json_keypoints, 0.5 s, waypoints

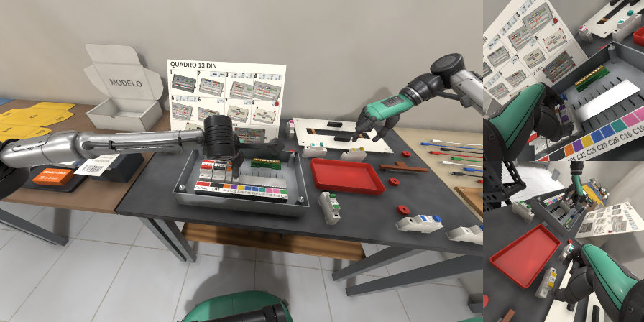R 493 -486 111, 0 -1 -100, 14 99 -1, 35, tips 15 13 124, 15 81 125, 6 43 74, -10 40 66, -21 40 60. L 464 -58 62, 1 -2 -100, -97 25 -1, 24, tips 14 -20 124, 15 -72 125, 6 -45 63, -10 -42 56, -22 -41 51. Base. Head -9 38. Camera 141 -13 427, 69 -12 -72, -15 -99 2
{"right": {"points": [493.2, -484.8, 230.9, 489.4, -513.1, 111.2, 497.0, -459.0, 110.6], "thumb": [14.9, 12.5, 124.3], "index": [14.6, 81.0, 125.3], "middle": [6.3, 43.4, 74.0], "ring": [-9.6, 40.0, 66.0], "little": [-21.1, 39.5, 59.6]}, "left": {"points": [462.7, -55.2, 181.7, 442.7, -52.7, 61.5, 484.9, -63.5, 62.1], "thumb": [14.2, -19.9, 123.8], "index": [14.7, -72.0, 125.1], "middle": [6.2, -45.1, 62.6], "ring": [-10.5, -42.5, 55.6], "little": [-22.0, -41.4, 50.8]}, "base": [0.0, 0.0, 0.000], "head": [-0.155, 0.665]}

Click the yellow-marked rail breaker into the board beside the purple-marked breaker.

{"right": {"points": [494.9, -489.8, 182.5, 491.2, -518.1, 62.7, 498.3, -463.9, 62.2], "thumb": [14.9, 13.9, 124.3], "index": [14.6, 79.6, 125.3], "middle": [6.3, 43.6, 73.9], "ring": [-9.7, 39.9, 65.8], "little": [-20.9, 39.6, 59.7]}, "left": {"points": [464.6, -55.0, 171.7, 450.7, -53.3, 51.7, 478.4, -60.4, 51.8], "thumb": [16.3, -41.5, 119.0], "index": [17.6, -51.4, 119.9], "middle": [6.2, -44.7, 62.8], "ring": [-10.3, -42.4, 55.5], "little": [-21.5, -41.4, 50.8]}, "base": [0.1, 0.1, 0.000], "head": [-0.154, 0.664]}
